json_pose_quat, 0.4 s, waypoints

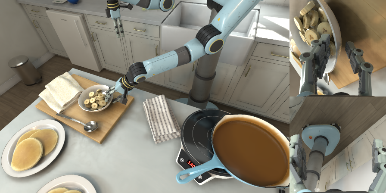R 516 -241 186, 0 0 -100, 0 -100 0, 104. L 668 161 63, 64 -23 -73, -69 26 -68, 28. Camera 630 730 680, -15 -64 -75, -95 31 -7
{"right": {"position": [0.516, -0.241, 0.186], "rotation": [0.000, 1.000, 0.000, 0.000], "gripper": 0.104}, "left": {"position": [0.668, 0.161, 0.063], "rotation": [0.209, -0.532, 0.764, -0.299], "gripper": 0.028}}

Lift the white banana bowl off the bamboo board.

{"right": {"position": [0.516, -0.241, 0.185]}, "left": {"position": [0.668, 0.162, 0.063], "gripper": 0.000}}
